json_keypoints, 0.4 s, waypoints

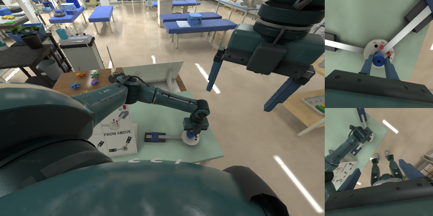R 352 4 465, 0 0 -100, 0 -100 0, 110. L 463 79 56, 0 1 -100, 53 -85 0, 33. Base. Head 31 49. Camera 96 41 647, 56 34 -75, 52 -85 0
{"right": {"points": [352.4, 3.7, 585.3, 352.5, 68.8, 465.4, 352.4, -61.2, 465.3]}, "left": {"points": [462.8, 78.4, 175.6, 477.1, 56.7, 55.5, 449.0, 101.6, 55.7]}, "base": [0.0, 0.0, 0.000], "head": [0.548, 0.850]}

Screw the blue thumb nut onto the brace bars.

{"right": {"points": [352.4, 3.7, 585.4, 352.4, 68.8, 465.5, 352.3, -61.2, 465.4]}, "left": {"points": [464.5, 77.3, 175.6, 459.9, 69.2, 55.6, 466.9, 88.0, 55.7]}, "base": [-0.1, 0.1, 0.000], "head": [0.547, 0.848]}
